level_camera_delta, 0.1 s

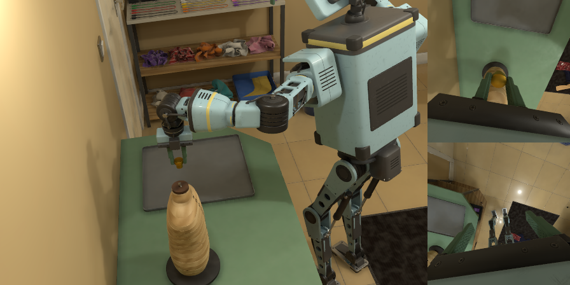R 236 844 2088, 0 100 0, 79 0 61, 110. L -197 1033 1251, 0 100 1, 100 0 4, 31. Base. Camera 1395, -5 61 79, 100 8 0

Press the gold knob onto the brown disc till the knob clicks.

R500500500 L505464457500500500470
